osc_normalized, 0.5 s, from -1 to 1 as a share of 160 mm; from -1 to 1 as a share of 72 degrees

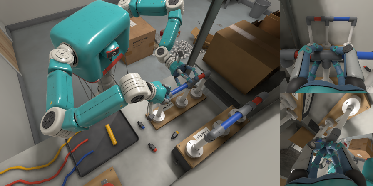R 541 -191 1080, 32 62 -71, -89 46 0, 7, tips 0 -10 123, 5 0 121, 0 10 123, -10 0 123. L 612 -50 1057, 89 -45 1, -32 -62 72, 33, tips 0 22 121, 22 0 122, 0 -24 121, -25 0 121. Base. Camera 606 -535 1580, -26 49 -83, 86 50 3

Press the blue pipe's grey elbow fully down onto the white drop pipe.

[0.002, -0.002, 0.061, 0.000, 0.000, 0.000, 0.91, 0.000, 0.000, 0.000, 0.034, 0.000, 0.011, 0.000, 0.000, 0.000, 0.000, 0.000, 0.000, 0.000, 0.003, 0.006, 0.000, 0.000, 0.000, 0.71, 0.000, 0.000, 0.000, 0.000, 0.000, 0.000, 0.000, 0.000, 0.000, 0.000, 0.000, 0.000, 0.000, 0.000, 0.000]
